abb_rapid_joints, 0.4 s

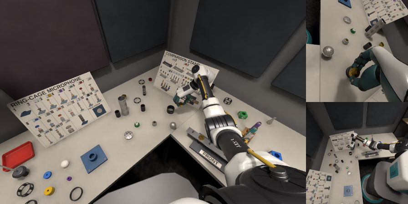R joints 39 28 62 60 -100 -83, 517 -361 125, 1 1 -100, 21 98 1, 20, tips 15 28 124, 23 63 125, 6 64 125, -10 42 56, -22 42 51. Torso joints 435. Base. Head -18 48. Camera 68 -30 736, 63 -20 -75, -31 -95 0
MoveAbsJ [39.0,27.7,61.7,59.9,-100.3,-83.2], vmax, fine, tool0;
g_MoveTo 20.1;
Set_thumb [15.4,28.4,123.9];
Set_index [23.3,63.2,125.0];
Set_middle [5.6,63.8,125.0];
Set_ring [-9.6,42.1,56.2];
Set_little [-21.8,41.9,50.7];
Set_torso [434.8];
Set_base [0.0,0.0,0.0];
Set_head [-18.0,48.1];

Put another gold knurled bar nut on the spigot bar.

MoveAbsJ [41.0,29.0,58.8,60.5,-105.3,-90.4], vmax, fine, tool0;
g_MoveTo 5.2;
Set_thumb [17.3,46.8,118.1];
Set_index [21.9,54.2,122.0];
Set_middle [5.5,54.2,121.0];
Set_ring [-10.6,41.9,56.6];
Set_little [-21.4,41.9,50.7];
Set_base [-0.2,0.1,0.0];
